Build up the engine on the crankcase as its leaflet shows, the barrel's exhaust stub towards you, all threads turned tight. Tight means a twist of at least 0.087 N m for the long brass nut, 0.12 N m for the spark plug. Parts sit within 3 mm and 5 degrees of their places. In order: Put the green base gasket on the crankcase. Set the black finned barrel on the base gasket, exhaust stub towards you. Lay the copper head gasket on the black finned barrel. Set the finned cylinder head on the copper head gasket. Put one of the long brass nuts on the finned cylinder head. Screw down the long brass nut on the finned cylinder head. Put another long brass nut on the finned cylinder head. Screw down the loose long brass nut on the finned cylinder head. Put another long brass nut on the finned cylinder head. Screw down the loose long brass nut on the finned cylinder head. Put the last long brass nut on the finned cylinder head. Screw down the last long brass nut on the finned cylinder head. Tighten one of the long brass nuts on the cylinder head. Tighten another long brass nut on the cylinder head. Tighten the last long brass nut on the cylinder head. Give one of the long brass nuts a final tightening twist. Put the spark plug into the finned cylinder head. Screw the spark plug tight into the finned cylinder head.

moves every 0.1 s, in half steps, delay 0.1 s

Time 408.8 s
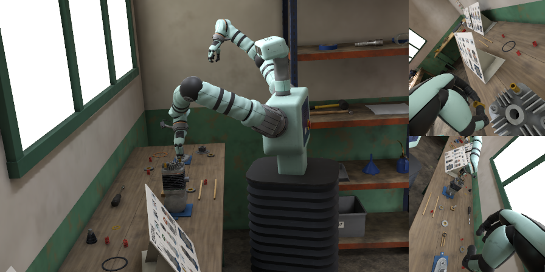C517 R507586873493600505439499420012t514522591i514557592m506536563e571585861 L464661711500600500495500600001t515472590i516453592m506463554e485582675

L501498498
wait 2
L500504496498500499500
L498510495494500498500
L498516495493500497500
L498520495494500499500
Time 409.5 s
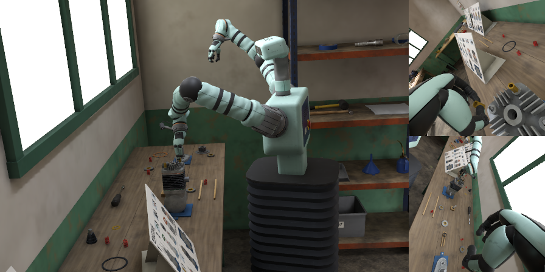C517 R507586873493600505439499421012t514522591i514557592m506536563e571585861 L464662711501600498495502600001t515472590i516453592m506463554e484583676

L498516495496500500500
L500512496
L502508496
L503506497
L503506499
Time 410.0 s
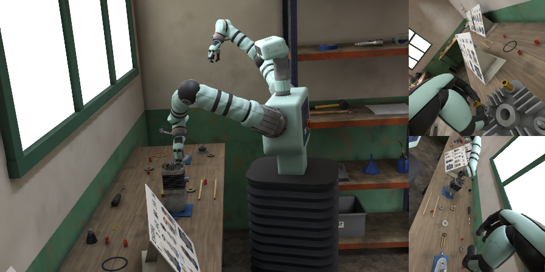C517 R507586873493600505439499420012t514522591i514557592m506536563e571585861 L463667711501600494495506600001t515472590i516453592m506463554e483586679

L501504498
Lt501496499
Lt501495499i500505498
Li501506497m500500499
Lt501495498
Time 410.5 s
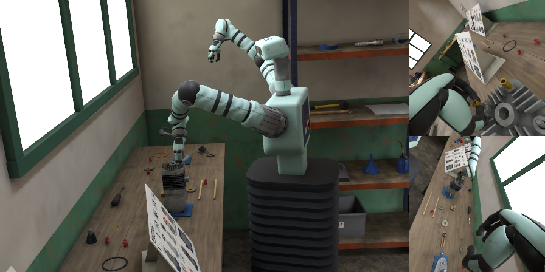C517 R507586873493600505439499420012t514522591i514557592m506536563e571585861 L463668711501600494495506600001t515471590i516453592m506463554e482586679

hold
L501498498506500501500
R502496496 L501496498512506503500
L501496498510540502500
L501496498504578502500
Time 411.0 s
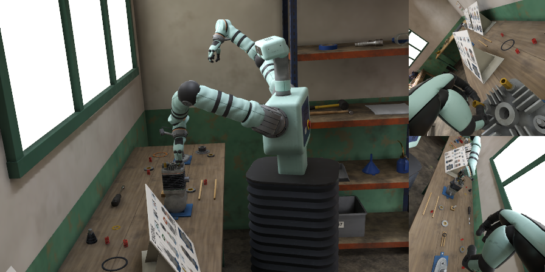C517 R507586873493600505439499420012t514522591i514557592m506536563e571585861 L463668711500600498496502600001t515471590i516453592m506463553e483586676

L501496498500594500500t501496498m500499499
L501496498500594500500
L502498496500594500500t500496499i500505498
L502498496500596500500
L502498496500594500500m500501501
